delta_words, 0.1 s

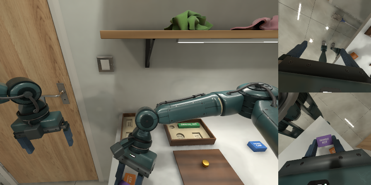R -37 401 176, -28 85 -44, -87 -3 48, 48. L -299 346 276, 0 100 -1, 97 0 24, 110. Base. Camera 510, 0 46 89, 100 0 0

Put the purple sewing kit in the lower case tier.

R left 2 down 1 away 45 cw 9 close 3 L down 1 tipaway 0 B500500500
